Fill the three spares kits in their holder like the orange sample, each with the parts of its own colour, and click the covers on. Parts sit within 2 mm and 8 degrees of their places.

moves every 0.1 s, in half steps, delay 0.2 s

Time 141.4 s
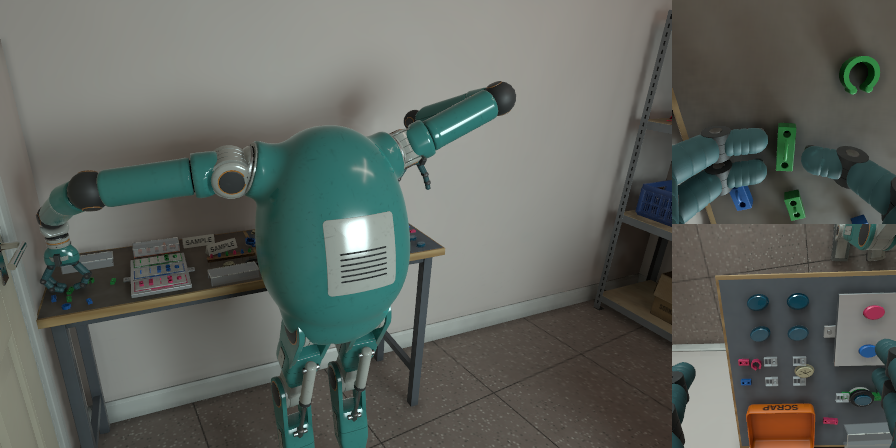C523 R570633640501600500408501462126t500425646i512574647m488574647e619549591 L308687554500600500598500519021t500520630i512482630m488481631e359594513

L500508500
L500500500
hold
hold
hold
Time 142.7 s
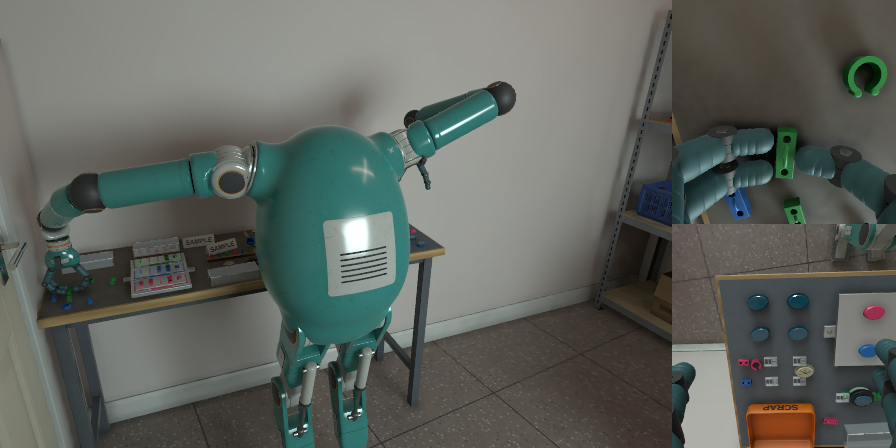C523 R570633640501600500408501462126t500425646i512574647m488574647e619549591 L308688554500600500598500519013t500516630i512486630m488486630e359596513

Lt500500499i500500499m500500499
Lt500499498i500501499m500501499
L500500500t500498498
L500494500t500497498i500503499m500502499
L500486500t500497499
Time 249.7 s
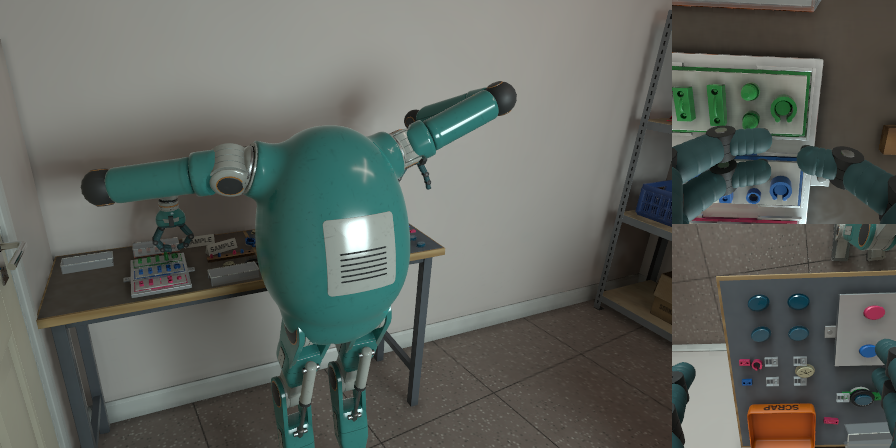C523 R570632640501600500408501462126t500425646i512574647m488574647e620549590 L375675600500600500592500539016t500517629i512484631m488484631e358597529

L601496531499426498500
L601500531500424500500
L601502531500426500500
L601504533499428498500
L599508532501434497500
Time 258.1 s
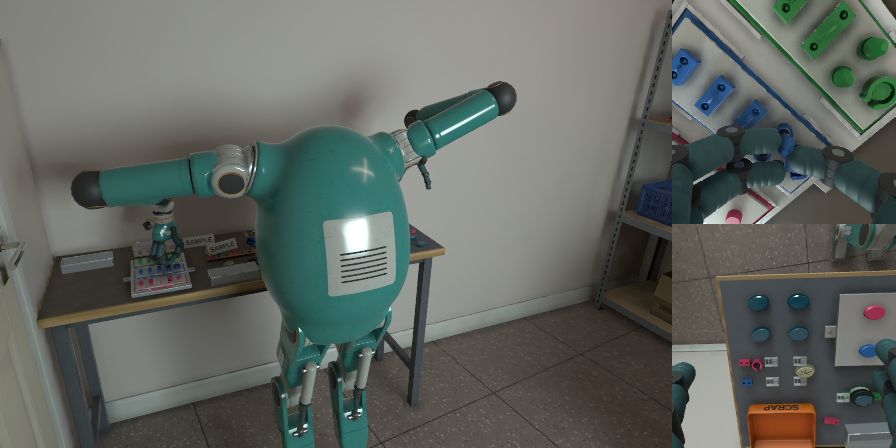C523 R570632640501600500408501462126t500425646i512574647m488574647e620549590 L372680585500600500548500588002t500511630i512490631m488494630e358595517

L498510501
L500510500
hold
hold
hold
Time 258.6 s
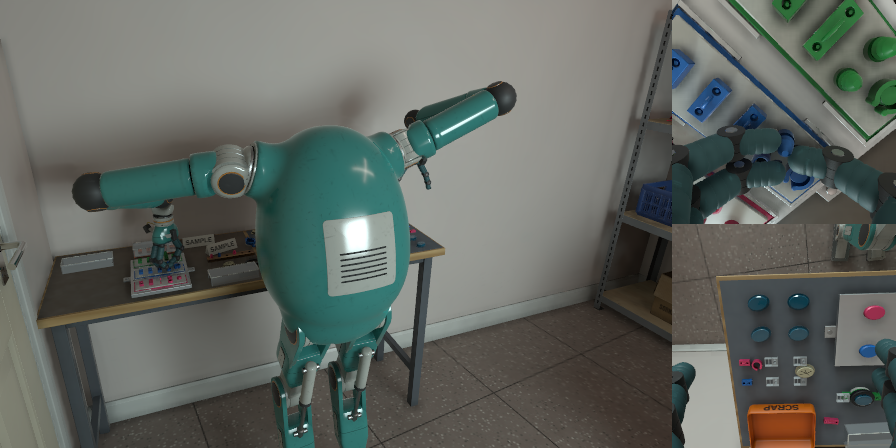C523 R570632640501600500408501462126t500425646i512574647m488574647e620549590 L372682585500600500548500588002t500511630i512490631m488494630e358597518

L500502500
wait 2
Lt500499500i500503498
Li500501499
Lt500501500i500499500
Lt500502500i500498500m500498500
Lt500504500i500497500m500496500
Lt500504500i500496500m500495500
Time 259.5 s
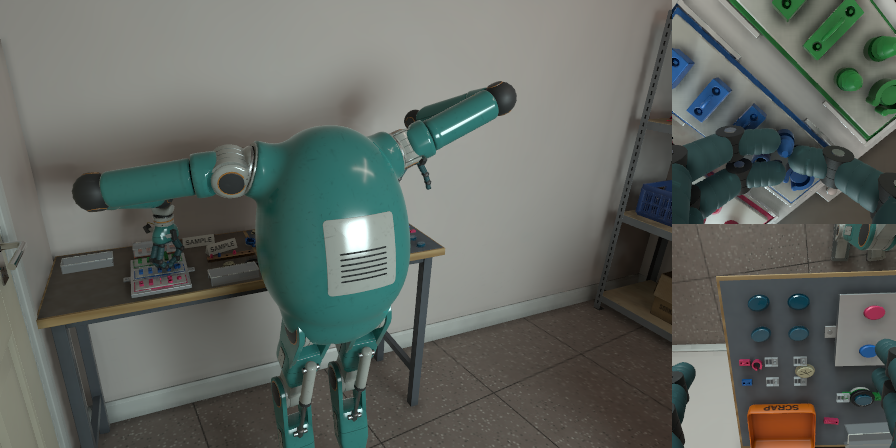C523 R570633640501600500408501462126t500425646i512574647m488574647e620549590 L372682585500600500548500588003t500512630i512489631m488494630e358597518

hold
Lt500501500i500498500m500496500
Lt500499500
Lt500499500
L500498500
L500488500
L501476502t500502500i500498500m500497500
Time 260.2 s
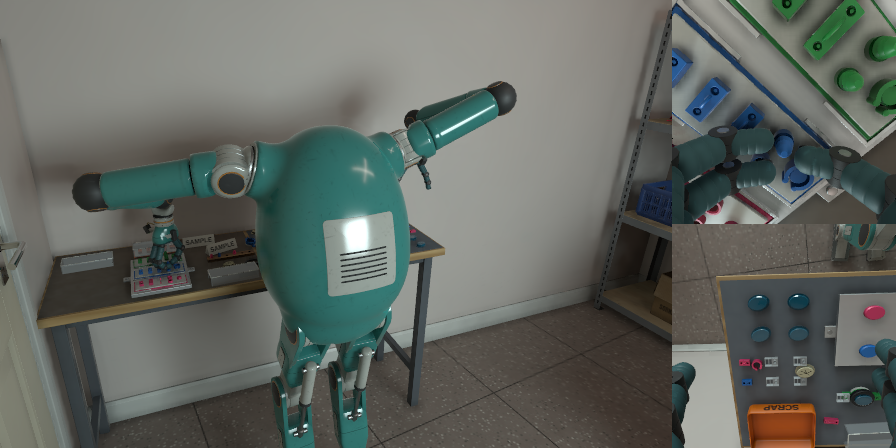C523 R570632640501600500408501462126t500425646i512574647m488574647e620549590 L372683585500600500548500588012t500515630i512485631m488487630e358597518

L515466511500492500500t500503500
L537462524500484500500
L558470537500478500500
L569482550500470500500m500499501
L577492553500466500500
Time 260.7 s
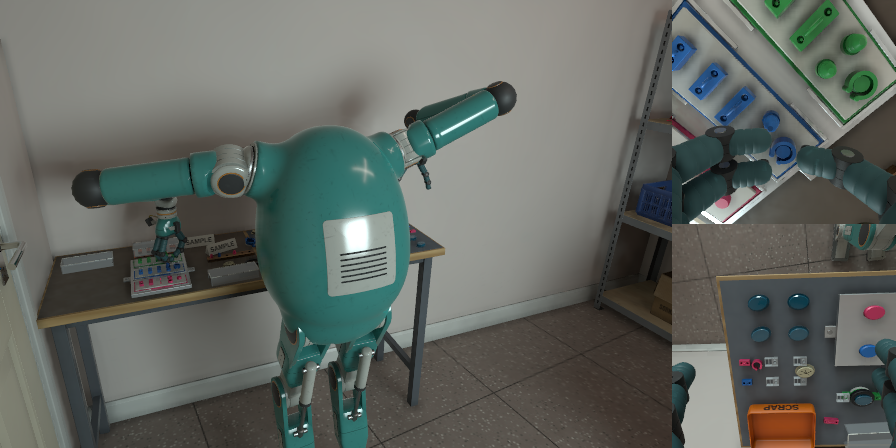C523 R570632640501600500408501462126t500425646i512574647m488574647e620549590 L375677587500600500544500590016t500517630i512484631m488485630e358595519

L579498552500466500500
L577502553500466500500
L575506554502466499500
L565514545502472499500
L550522534500482500500
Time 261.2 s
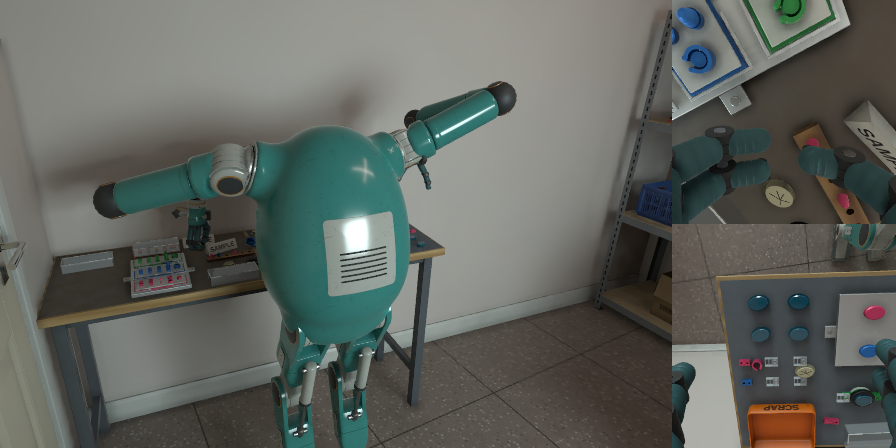C523 R570632640501600500408501462126t500425646i512574647m488574647e620549590 L397673602500600500513500599017t500518630i512483631m488484631e361609537

L530526520500490500500
L511524506500496500500
L502516499
hold
hold
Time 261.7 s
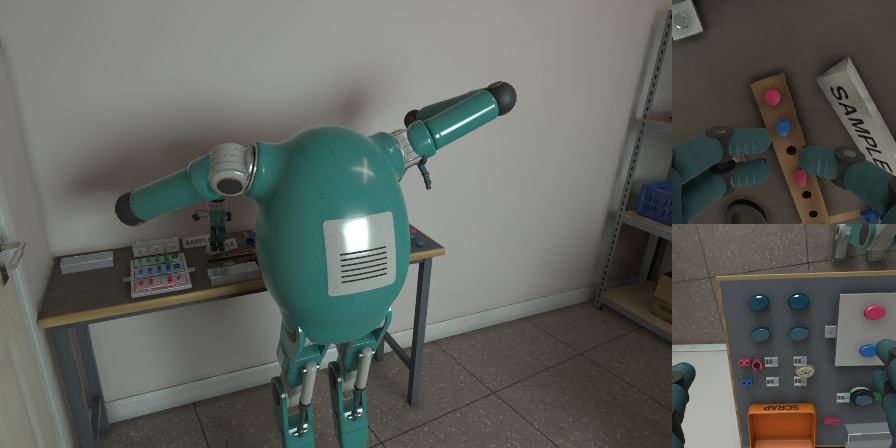C523 R570633640501600500408501462126t500425646i512574647m488574647e620549590 L408679610500600500498500600017t500518630i512483631m488484631e367619548

hold
L500502500
L500506500
L500508500
L499508498
L499508498
L499510498
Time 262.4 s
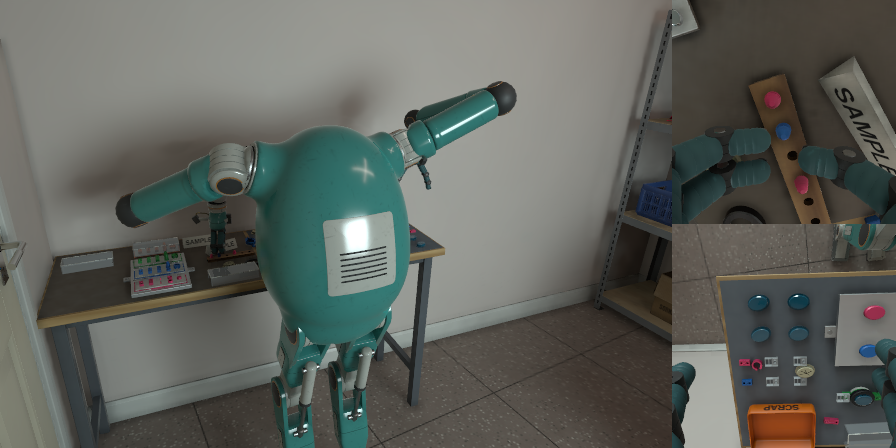C523 R570632640501600500408501462126t500425646i512574647m488574647e620549590 L408681610500600500498500600017t500518630i512483631m488484631e368619548

L502510499
L500510500
L500512500
L500512500
L500510500
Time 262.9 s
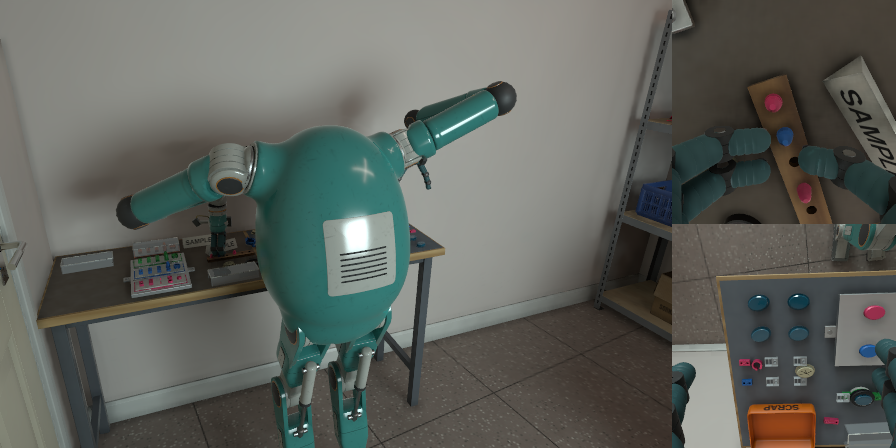C523 R570632640501600500408501462126t500425646i512574647m488574647e620549590 L408683609500600500498500600017t500518630i512483631m488484631e368620547

L500510500
L500510500
L501508502
L501506502
L500500500
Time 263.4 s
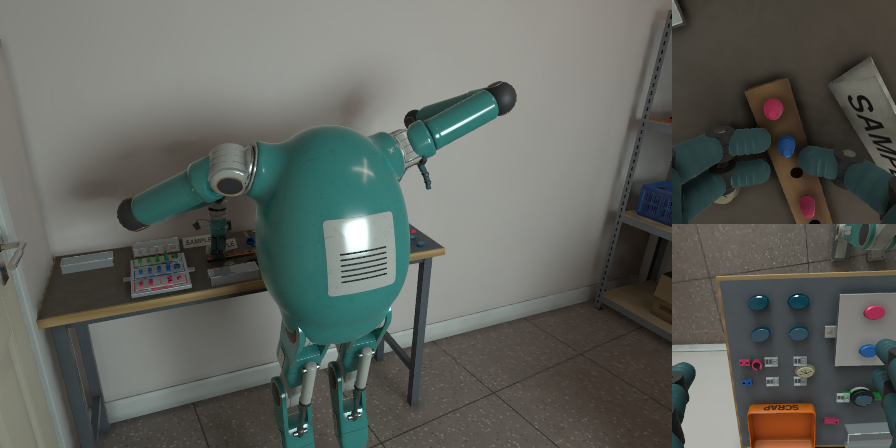C523 R570632640501600500408501462126t500425646i512574647m488574647e620549590 L408686609500600500498500600017t500518630i512483631m488484631e369622547

hold
hold
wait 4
L500498500t500496500i500504500m500505499
Lt500495500i500505500m500505500
Lt500495500i500505500m500505500
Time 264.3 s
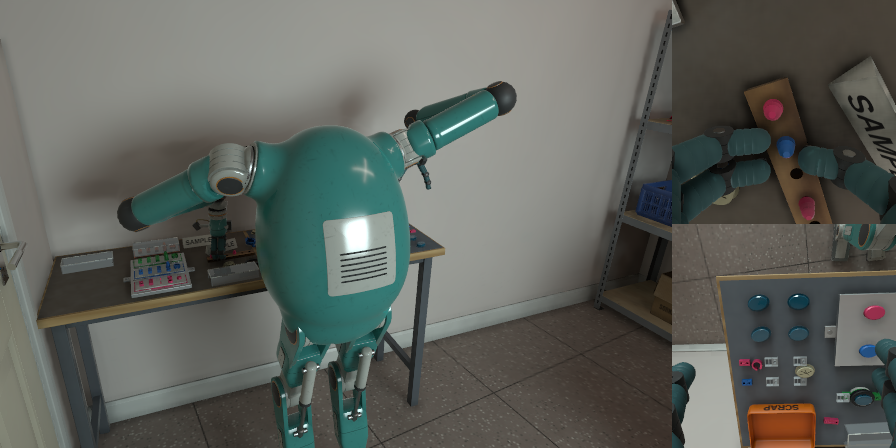C523 R570632640501600500408501462126t500425646i512574647m488574647e620549590 L408686609500600500498500600017t500518629i512483630m488484631e369622547

Lt500496500i500505500m500505500
Lt500497500i500505500m500505500
Lt500497500i500505500m500505500
Lt500502500i500499500m500505500
Lt500499499i500501499m500500499
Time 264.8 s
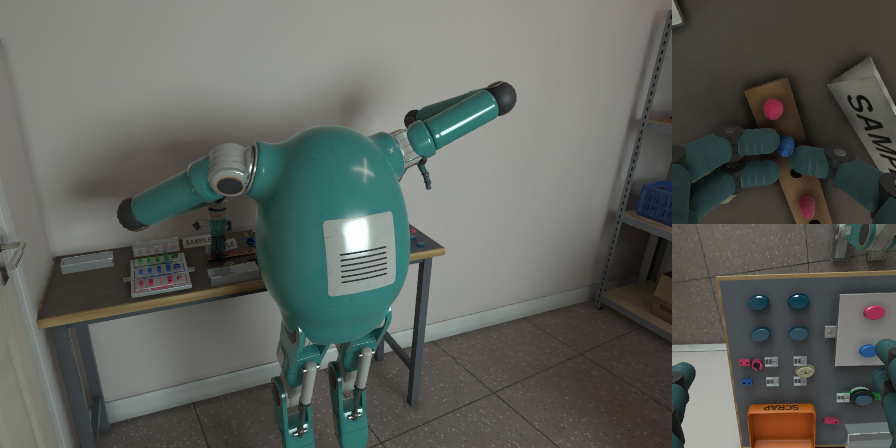C523 R570632640501600500408501462126t500425646i512574647m488574647e620549590 L408686609500600500498500600005t500512630i512489631m488491631e368622547

hold
L500494500t500497499i500503499m500500499
L500488500
L500482500m500501500
L500478500
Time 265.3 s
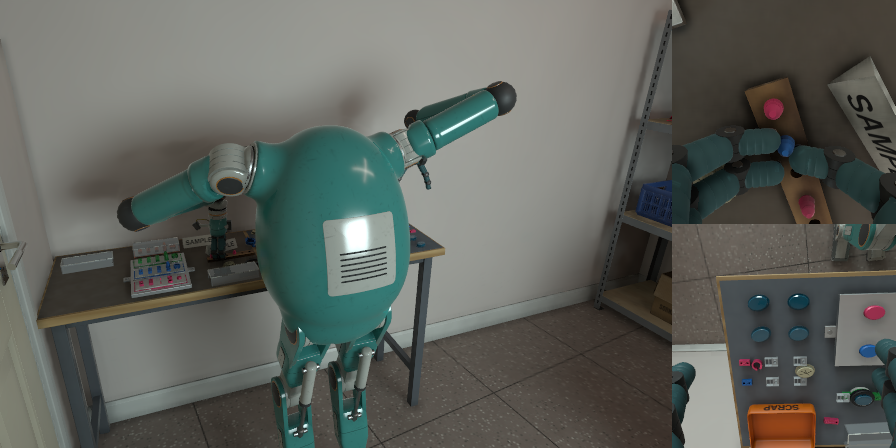C523 R570633640501600500408501462126t500425646i512574647m488574647e620549590 L408686609500600500498500600004t500512630i512490631m488493630e368621547

L500480500
L500486500
L500492500
hold
hold
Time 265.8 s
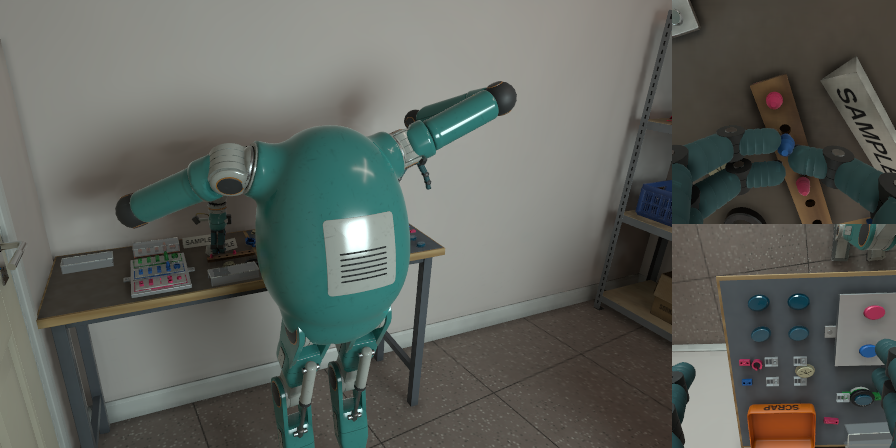C523 R570632640501600500408501462126t500425646i512574647m488574647e620549590 L408681609500600500498500600003t500511630i512490631m488494630e367619548

hold
L496486495500508500500
L489474489500518500500
L471470475500534500500
L453472458500552500500
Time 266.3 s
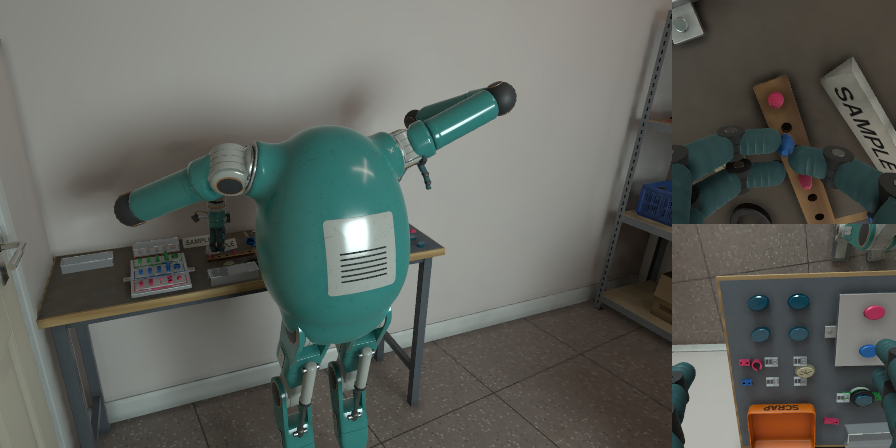C523 R570633640501600500408501462126t500425646i512574647m488574647e620549590 L407678609500600500502500600003t500511630i512490631m488494630e367618547

L441478448500566500500
L436488442498576501500
L433496441498580501500
L434500442498582501500
L433504441498582501500
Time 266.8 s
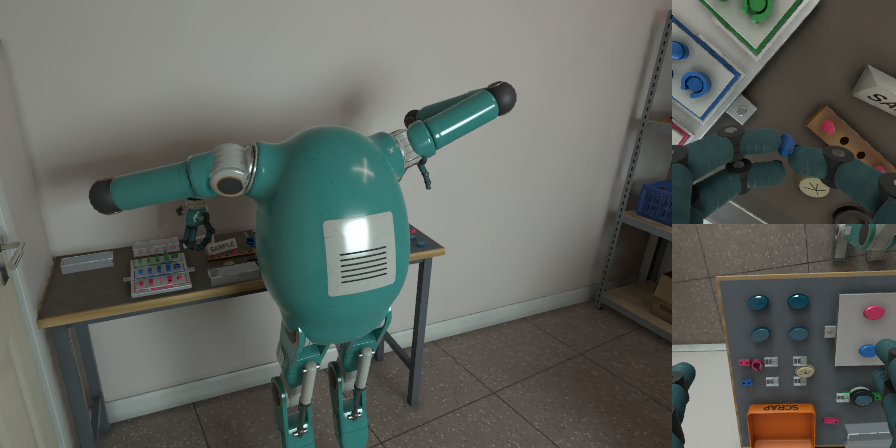C523 R570632640501600500408501462126t500425646i512574647m488574647e620549590 L393672596500600500556500583003t500511630i512490631m488494630e360604533

L433508441500578500500
L441516448500564500500
L454522460498548501500
L471524477498528501500
L490524491500514500500
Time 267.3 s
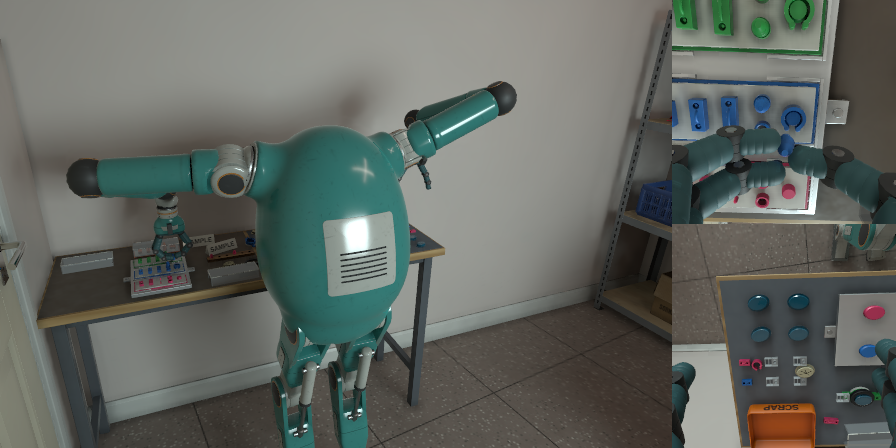C523 R570632640501600500408501462126t500425646i512574647m488574647e620549590 L376675581500600500595500530003t500511630i512490631m488494630e358587516

L499516496
hold
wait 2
L499500503
L499504503
L498506501
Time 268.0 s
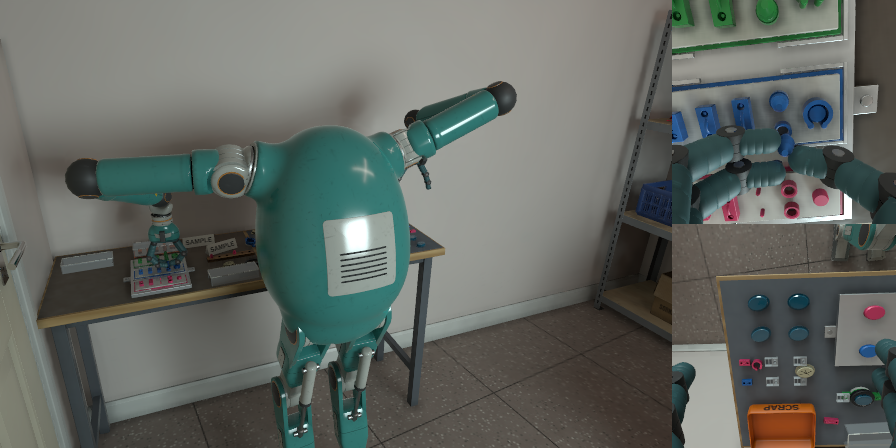C523 R570632640501600500408501462126t500425646i512574647m488574647e620549590 L374679578500600500598500520003t500511630i512490631m488494630e358587514

L498506501
L498506501
L500508500
L500510500
L500510500
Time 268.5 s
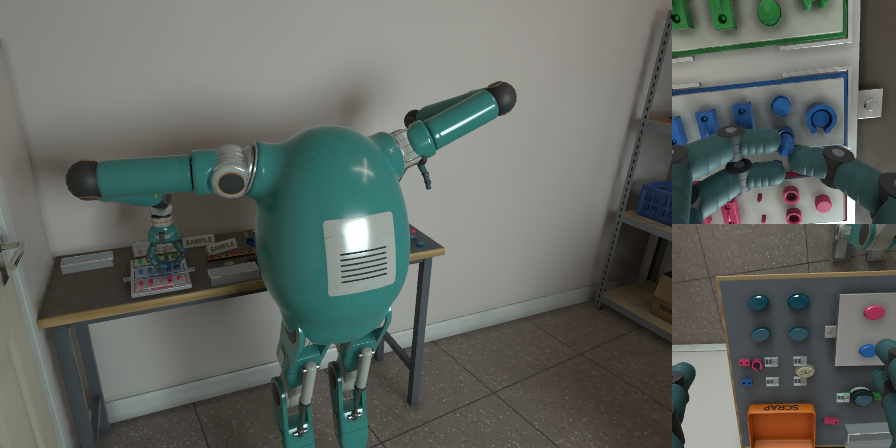C523 R570632640501600500408501462126t500425646i512574647m488574647e620549590 L373680579500600500598500520003t500511630i512490631m488494630e358588514

L500508500
hold
hold
hold
hold
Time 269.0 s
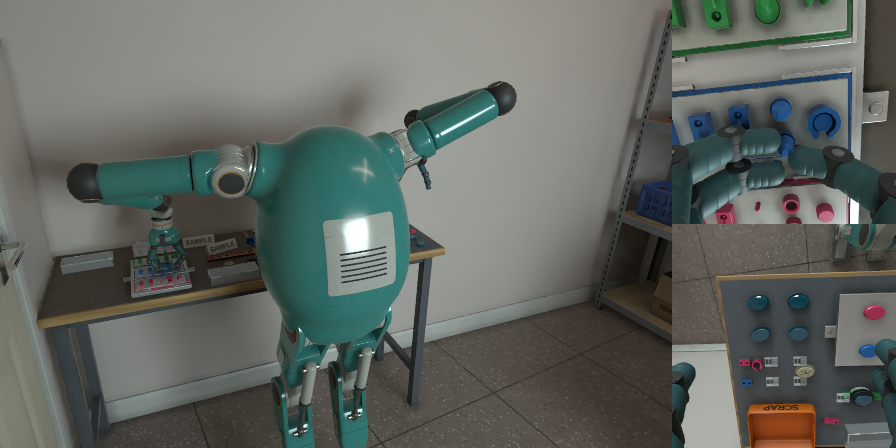C523 R570632640501600500408501462126t500425646i512574647m488574647e620549590 L373682579500600500598500520003t500511630i512490631m488494630e358590515

Lt500499500i500503498
hold
Li500502499
Lt500499500i500501500
Lt500501500i500499501m500499500
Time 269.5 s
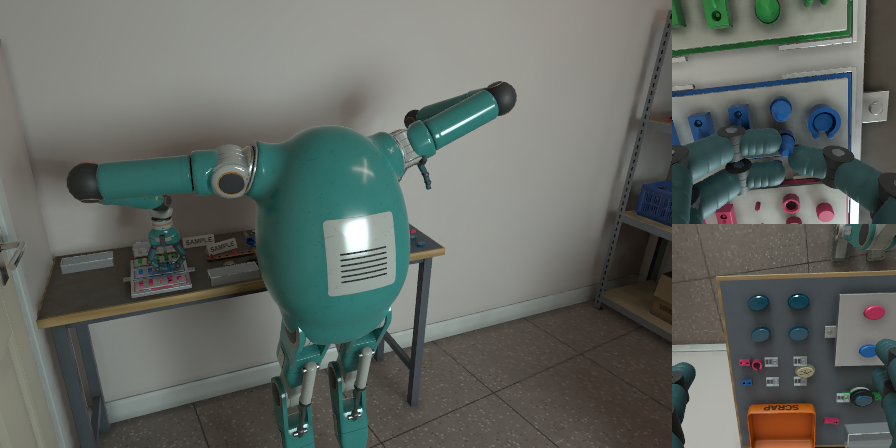C523 R570633640501600500408501462126t500425646i512574647m488574647e620549590 L373682579500600500598500520003t500512630i512490631m488494630e358590515

Lt500502499i500497500m500497500
Lt500504499i500496500m500496500
Li500496500m500496500
Lt500502500i500498500m500495500
hold
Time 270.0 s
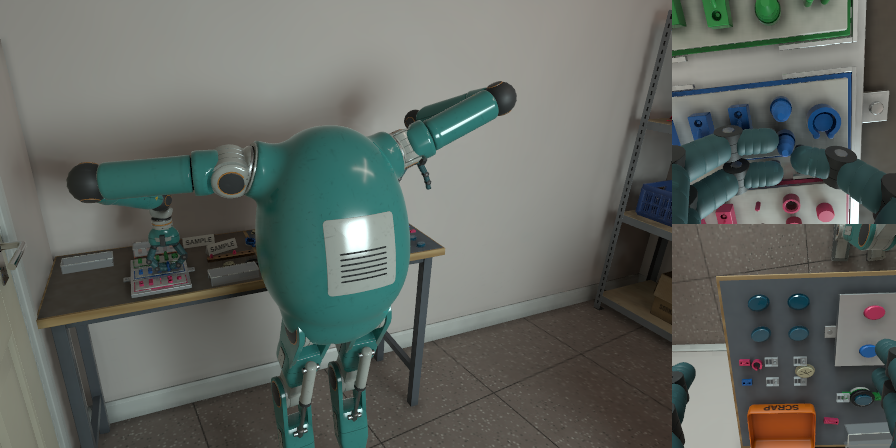C523 R570633640501600500408501462126t500425646i512574647m488574647e620549590 L373682579500600500598500520007t500514629i512488631m488492630e358590515

hold
hold
L500496500m500499500
L500482500m500499501
L503464501500504500500t500504500i500496500m500495501
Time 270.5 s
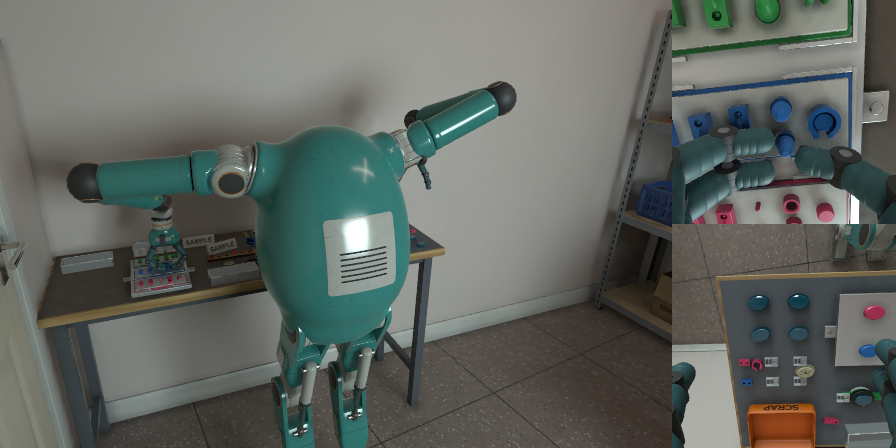C523 R570632640501600500408501462126t500425646i512574647m488574647e620549590 L373682579500600500598500520012t500516629i512486631m488487630e358590515

L513442510500512500500
L527430526501520502500
L546436546500528500500m500498500
L564450563500534500500
L574468572500538500500
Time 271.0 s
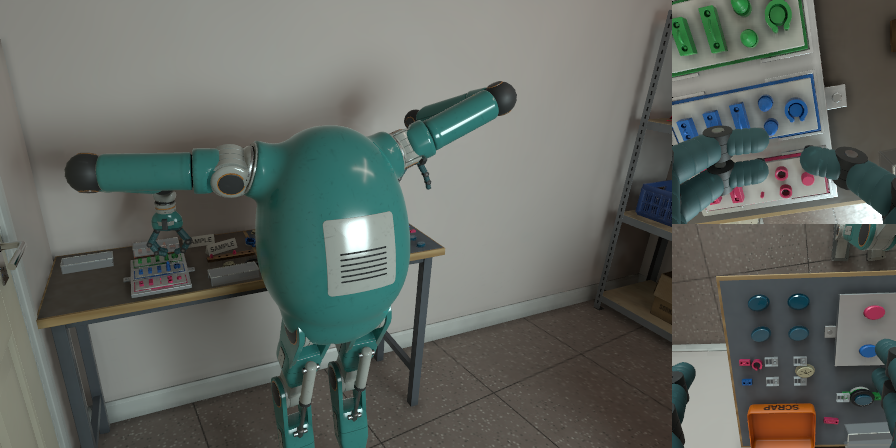C523 R570632640501600500408501462126t500425646i512574647m488574647e620549590 L377669583499600500600501509020t500519629i512482631m488482631e358584515

L578484577498540501500
L579494578498542501500
L578498577500540500500
L580504576500538500500
L576510573501536502500
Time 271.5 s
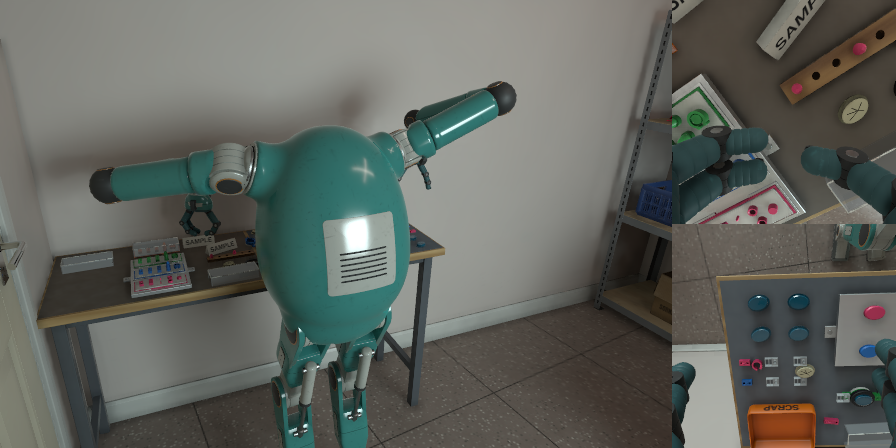C523 R570633640501600500408501462126t500425646i512574647m488574647e620549590 L398663603500600500596500471021t500520629i512482631m488482631e359599538

L564518563502528499500
L550522549502520499500
L529522529500512500500
L514520514500506500500
L504512505
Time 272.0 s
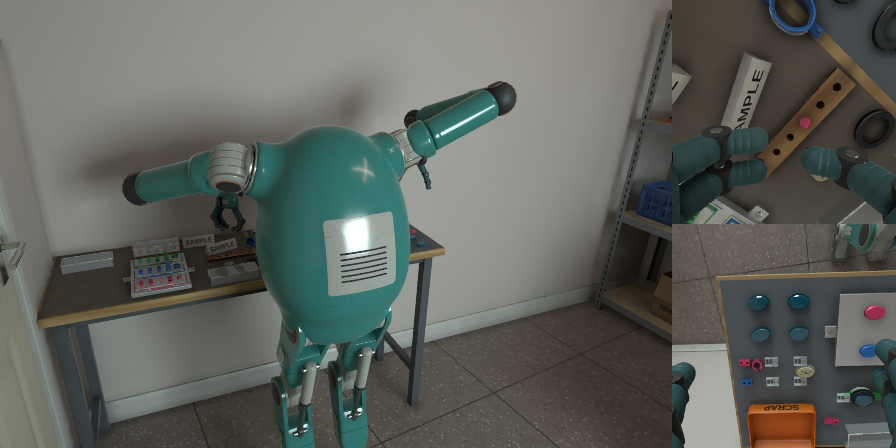C523 R570633640501600500408501462126t500425646i512574647m488574647e620549590 L415667620500600500585500447021t500520629i512482631m488482631e368609561

hold
hold
hold
B500498500
B500494501
B500489501
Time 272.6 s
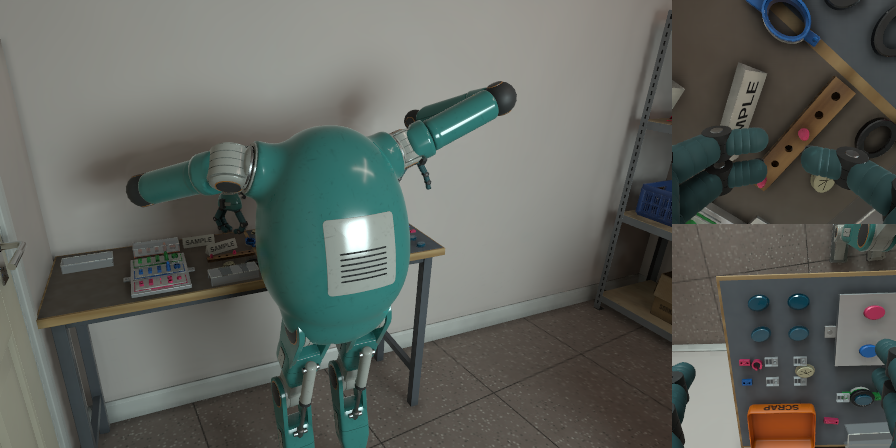C523 R570632640501600500408501462126t500425646i512574647m488574647e620549590 L416669621500600500584500446021t500520629i512482631m488482631e370610563

B500485501
B500481501
B499478502
B499475502
B500472502
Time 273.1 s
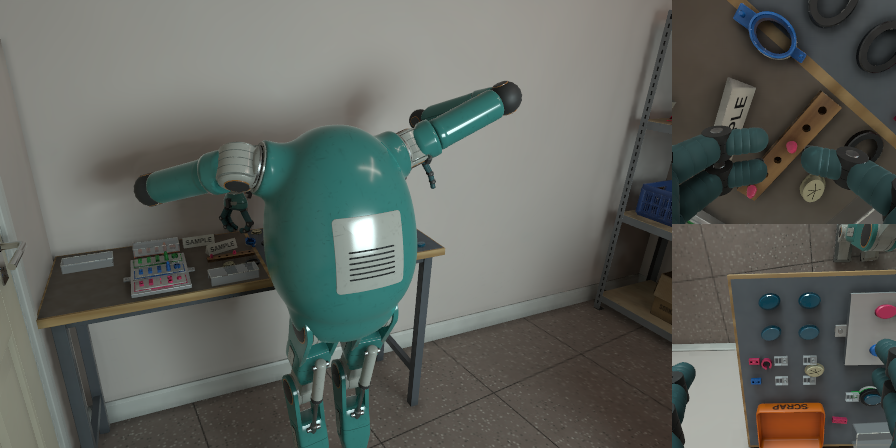C523 R576632643501600500408501462126t500425646i512574647m488574647e625549593 L422669623500600500584500446021t500520629i512482631m488482631e376610565

L503500501 B500469502
B499467503
B499465503
B500464503
B500463503
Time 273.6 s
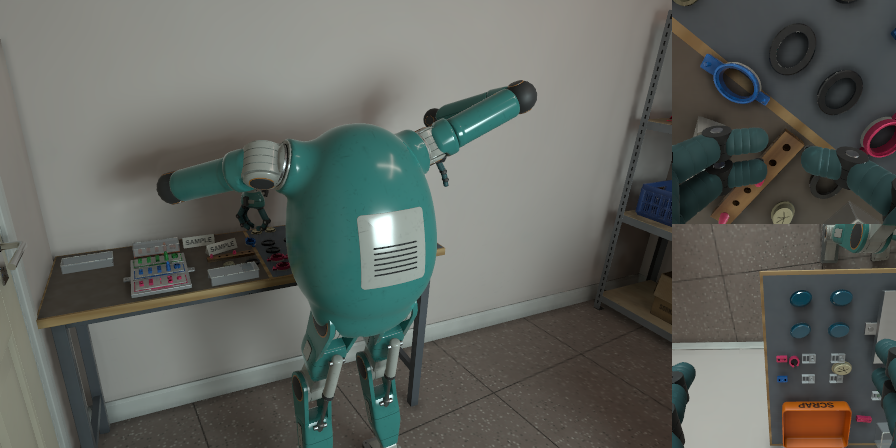C523 R590633649501600500408501461126t500425646i512574647m488574647e640549600 L436669629500600500585500447021t500520629i512482631m488482631e390610570

B499462503
B499463503
B500463503
B500464502
B499465502
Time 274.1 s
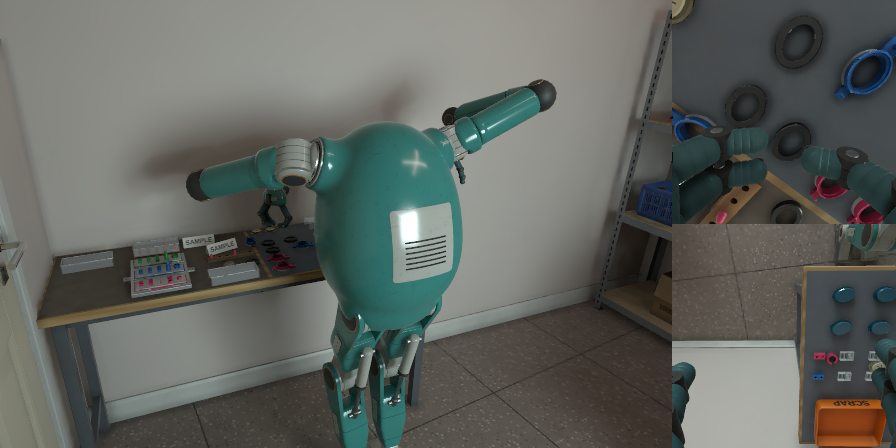C523 R608633658501600500408501460126t500425646i512574647m488574647e658549609 L454669635500600500585500448021t500520629i512482631m488482631e409610577

B499467503
B500470503
B500473502
B500475502
B500478502
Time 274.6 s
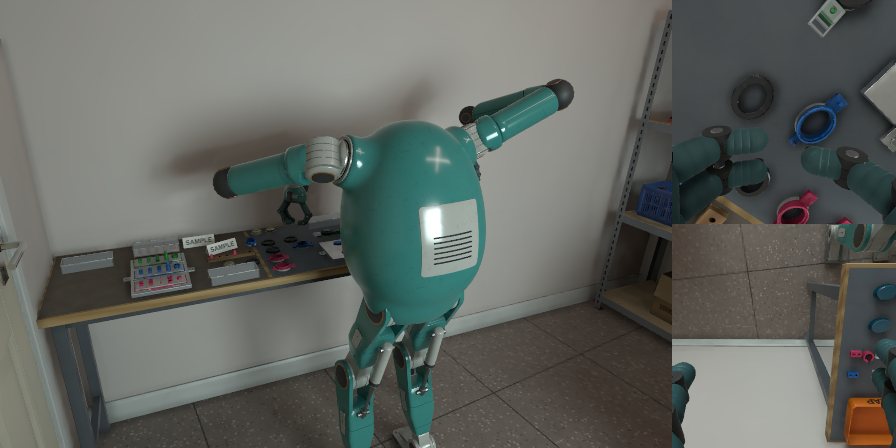C523 R624633666501600500409500459126t500425646i512574647m488574647e675549618 L471669642500600500586500449021t500520629i512482631m488482631e426610583

B499482501
B499486501
B500490501
B500494501
hold
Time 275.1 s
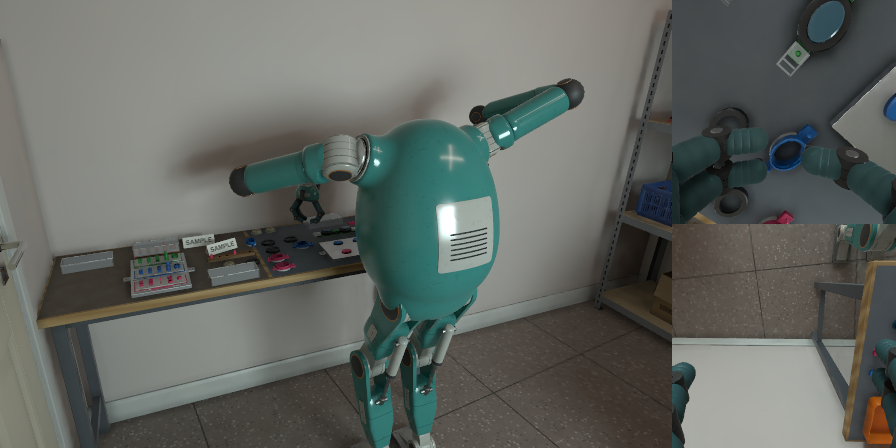C523 R634633671501600500409500458126t500425646i512574647m488574647e685549623 L481669646500600500586500449021t500520629i512482631m488482631e436610586

hold
L500498500
L506488504500502500500
L514478514500506500500
L530476532501514502500
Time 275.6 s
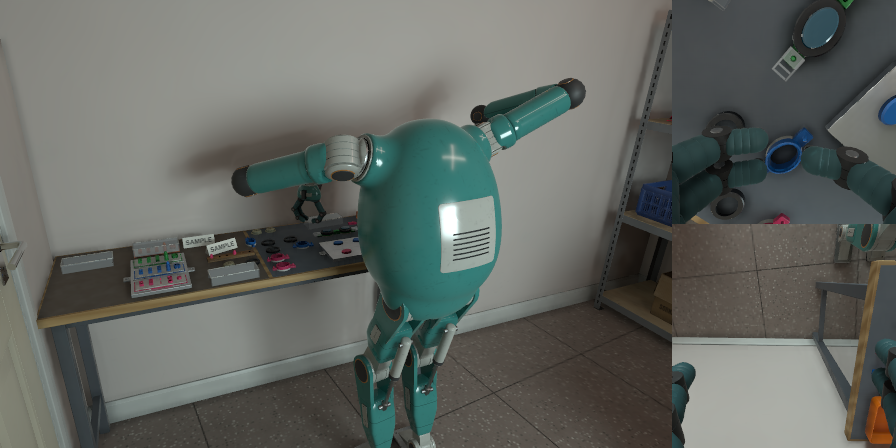C523 R635632671501600500409501458126t500425646i512574647m488574647e686549624 L482669646500600500586500449021t500520629i512482631m488482631e438610587

L546478547501518502500
L559484560501524502500
L564488567501530502500
L567494570503532503500
L569498571503534503500
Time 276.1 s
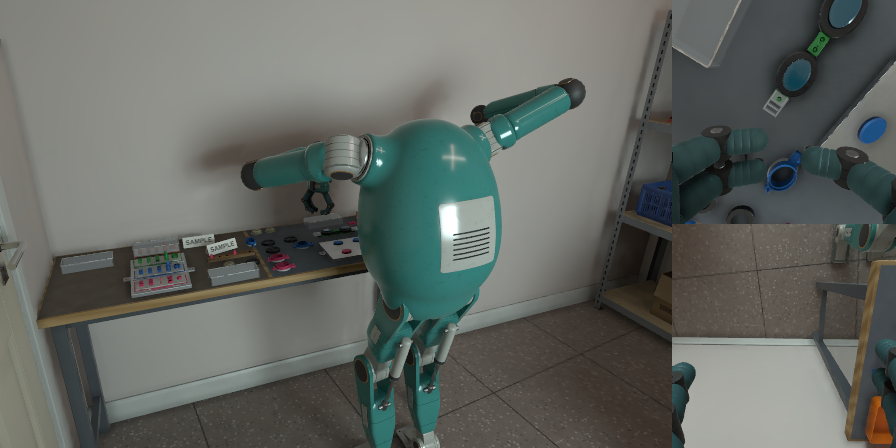C523 R635632671501600500409501458126t500425646i512574647m488574647e686549624 L491663656499600501578501438021t500520629i512482631m488482631e444608599

L569502569503534501500
L567508570503534501500
L566520568503534501500
L563530565503534501500
L554548557504532501500
